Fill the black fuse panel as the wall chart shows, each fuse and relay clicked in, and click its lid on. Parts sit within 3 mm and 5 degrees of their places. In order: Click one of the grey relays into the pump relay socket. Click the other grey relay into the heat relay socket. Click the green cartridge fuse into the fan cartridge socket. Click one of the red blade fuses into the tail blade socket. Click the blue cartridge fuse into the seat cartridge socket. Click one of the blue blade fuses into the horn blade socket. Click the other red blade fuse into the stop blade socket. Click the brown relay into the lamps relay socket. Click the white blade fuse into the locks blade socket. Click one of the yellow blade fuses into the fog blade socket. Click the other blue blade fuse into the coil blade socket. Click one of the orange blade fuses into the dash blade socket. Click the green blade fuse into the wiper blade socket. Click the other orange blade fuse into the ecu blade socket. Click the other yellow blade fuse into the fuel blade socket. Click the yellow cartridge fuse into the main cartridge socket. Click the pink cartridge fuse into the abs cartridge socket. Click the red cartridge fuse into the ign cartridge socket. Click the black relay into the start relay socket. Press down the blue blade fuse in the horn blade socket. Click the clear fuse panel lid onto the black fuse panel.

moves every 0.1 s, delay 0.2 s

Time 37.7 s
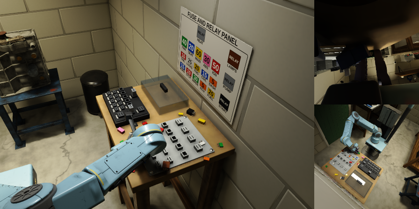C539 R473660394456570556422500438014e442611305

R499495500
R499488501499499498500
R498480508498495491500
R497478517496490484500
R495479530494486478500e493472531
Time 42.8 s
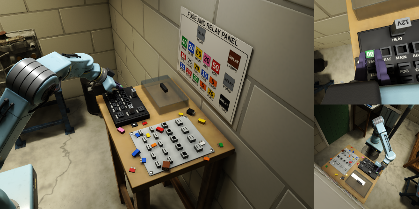C539 R460649470565571529540501408014e420583380

hold
hold
R496489499e497497497
R493479497500501501500e494493493
R494478493499505511500e499495491
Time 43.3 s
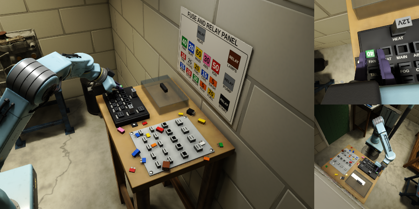C539 R460650470564571529540501408019e420583380

R500485489499511523507e509503491
R509489480500517531500e518509489
R516492472501521534500e523513487
R524495466502524532500e524515485
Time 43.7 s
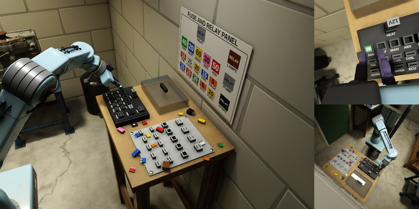C539 R458642467554581523532506405020e420582377

R529498462503526529500
R533501460504528525500
R535504459505529522500
R535507460507529521500
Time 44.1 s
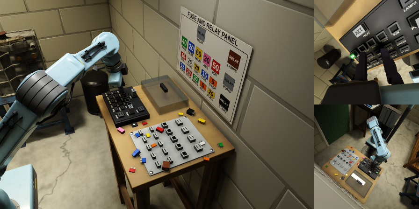C539 R467639453517597514492516402026e429588370

R535510462509528521500e525521469
R533514466512527524500e529528465
R528516471515525527500
R521518478517521527500
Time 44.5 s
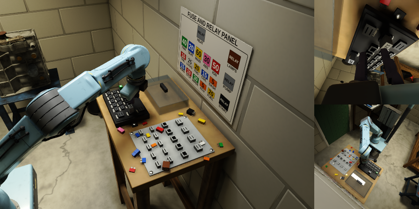C539 R482641436493597523447515417026e439595359

R515520484517516525500
R508519492512510519500
R504517497507506511500
R500510501504502505500
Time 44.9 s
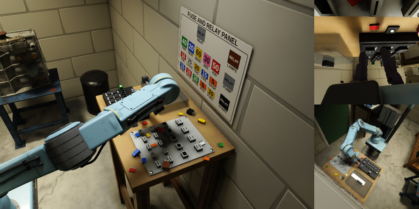C539 R492648426468580551419505441026e450609344

hold
R499500500500500500500
hold
hold
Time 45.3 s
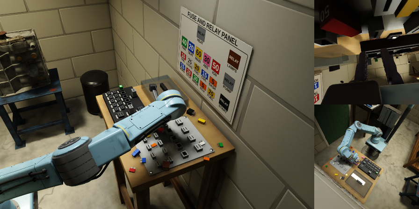C539 R493653425463572558416500446026e453615340

R497508498
R494514496e501505488
R495515496
R498512498
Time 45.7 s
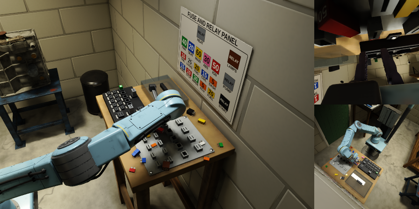C539 R492654425463573558416500446026e453614339

R499509500
R500506500
R499503499
hold
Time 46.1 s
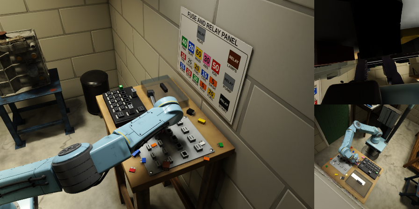C539 R491659424463573558416500446026e453617336

R499502499500500500474
R499502499
hold
hold
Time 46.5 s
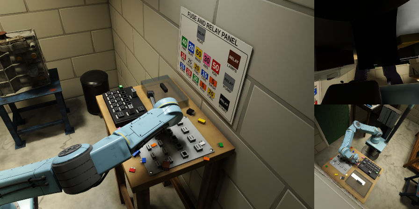C539 R491660424463573558416501446025e453617336

hold
hold
hold
hold
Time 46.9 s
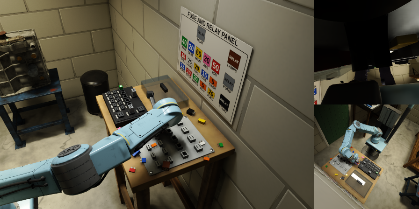C539 R491660423463572558416500446018e453617335

R500494500
R500485500
R500479501
R500479501499500499500
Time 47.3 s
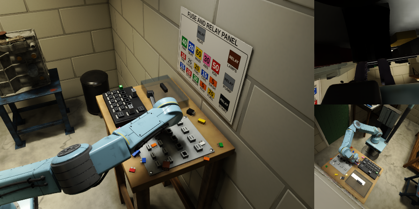C539 R491658423463573558416500446018e453616335

R496474504498495492500
R491468509496489484500e486474515
R483469518493484476500e481467521
R476474525491481471500e475462524
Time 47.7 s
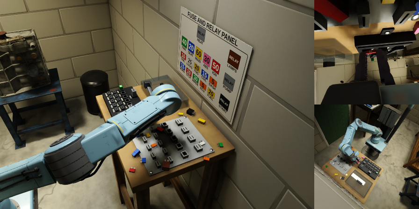C539 R489647425466577554419506441018e450610338

R471479530490479468500e471462526
R471485531490479468500e470466526
R470489533490479468500e469469526
R469492533490479468500
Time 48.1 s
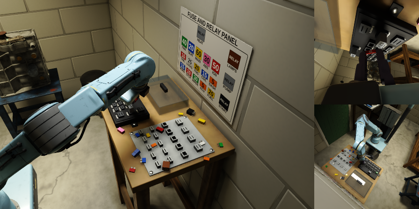C539 R479637436491593536448526419018e440595348

R469496534490478468500
R469499534490478468500
R470503535491478468500e470483528
R470506534491479468500e473488528
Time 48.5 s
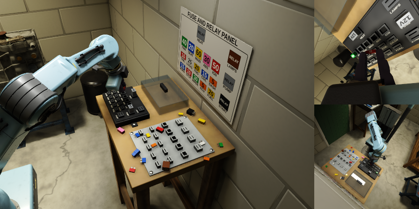C539 R466635450527593524491528404018e427582360

R475513529491480470500
R479518525492482473500
R488521515495487481500
R494520507497493489500
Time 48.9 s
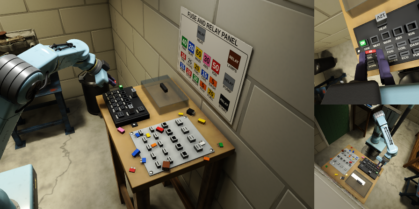C539 R454639464559576526530509405018e415577372

R499512501
hold
R501500499500500500500
hold
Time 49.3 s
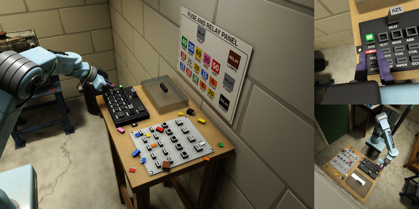C539 R451645467567568529540500408018e412577378

R500501500
R500504500
R500507500
R500508500
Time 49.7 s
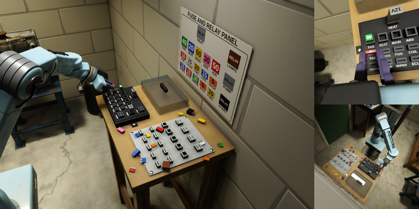C539 R452646467567568529540500408018e412577378

R500508500
R500507500
R500505500
R500505500
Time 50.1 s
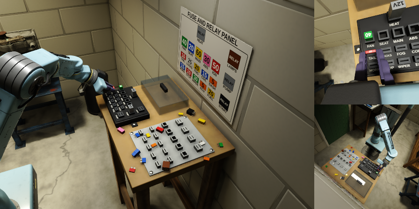C539 R452649467567568529540500408018e413578379

R500506500
hold
R500505499
hold
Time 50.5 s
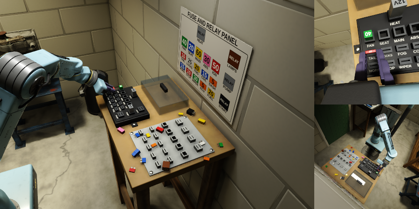C539 R452650467568568529540500408018e413579380

hold
R500508500
R500511500499500502500
R500514500499500503500
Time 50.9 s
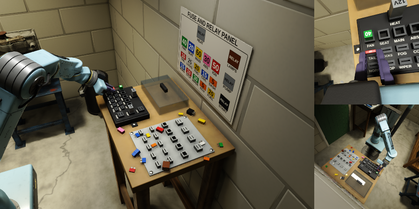C539 R452650467568567530540500408018e413579380

R500516500499500504500
R500516500
R500517500499500504500
R500518500
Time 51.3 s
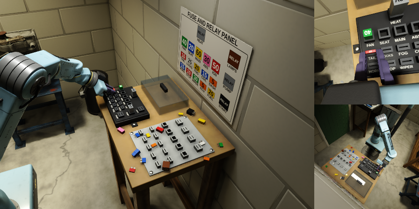C539 R452651467568567530540500408018e414579380

R500517500
R500513500
R500508500499501503500
R500504500
R500501500
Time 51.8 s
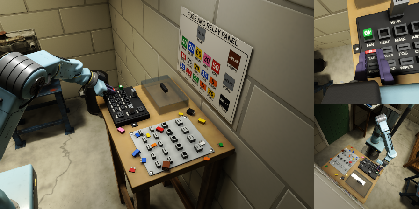C539 R452651467568567530540500408018e414579380

R500501500500500501500
hold
hold
R500501500500500501510
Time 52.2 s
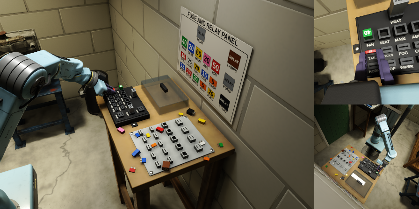C539 R452651467567568529540500408018e413579380

R500501500500500501505e504502499
hold
hold
hold
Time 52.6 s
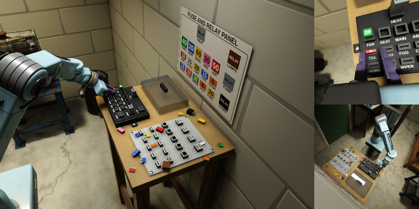C539 R452652467567568530540501408023e414579380

hold
R497491499
R496484496499500501500
R499485485494498508500
R507493472489496516500
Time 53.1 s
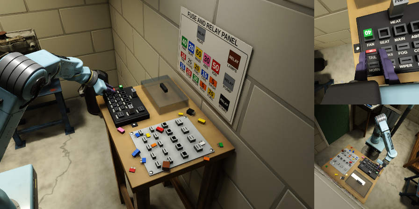C539 R451650467567569529540501408023e414579379

R514497457487495521500e517499464
R517499448486495523500e521502461
R520501442485495523500e521505463
R520502441485495523500e520508467
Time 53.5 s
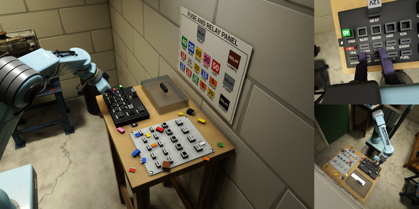C539 R454646453547586520545497411023e416576369

R520502442485495523500e518510473
R520501442486495522500e517511478
R521502441486495522500e517512483
R520503440485495522500e517513489
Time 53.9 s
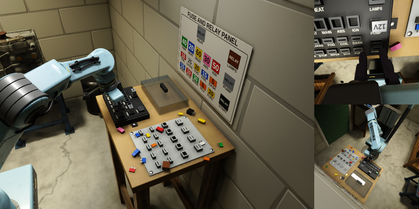C539 R463646428515599503553494416023e424579354

R520503441484495523500e517514494
R520503442485495523500e517516500
R519504446485495522500e516517506
R516505453485495521500e516518511
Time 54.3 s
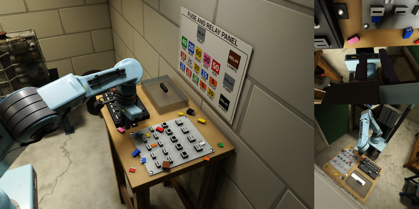C539 R471647402482597482561496421023e430584348

R511507469488496516500
R505510484492498510500
R501507494496499505500
hold
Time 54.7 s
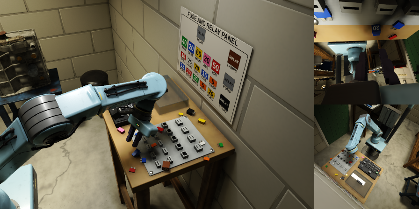C539 R477649386460584464567500426023e437591351

hold
hold
R503507496
R505513494
R504516495
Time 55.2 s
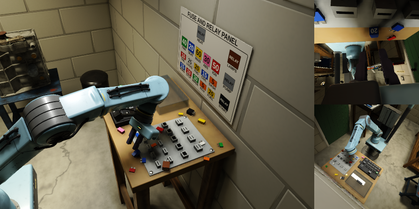C539 R477650385458582462567501426023e438593353

R501514499
R500512500
R500511500
R500509500
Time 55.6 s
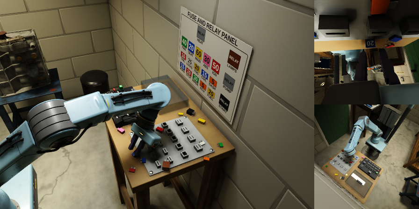C539 R479656383458582462567501426023e440595351

R501505500
R501502499
R502501498
hold
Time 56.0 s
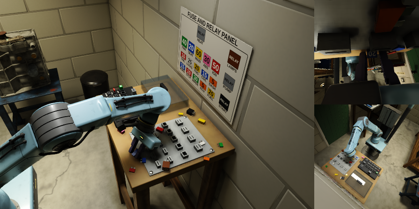C539 R479660383458582462567501426023e441597351

hold
R500499500500500500477
hold
R500500500
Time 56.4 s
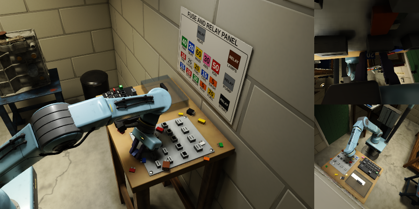C539 R479660383458582462567501426023e442597351

hold
hold
hold
hold
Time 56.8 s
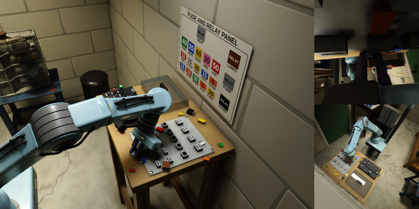C539 R479660383458582462567501426014e442597351

hold
R500492500
R499485500499498501500
R497487498496490502500e494494508
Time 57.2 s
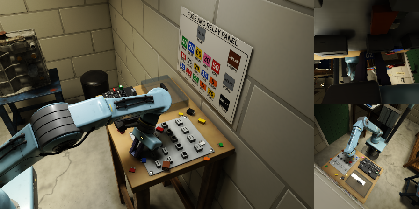C539 R479660383458582462567501426014e442597351

R495495495493481503500
R493499492490473505500
R491499492489469506500
R491502492489469506500
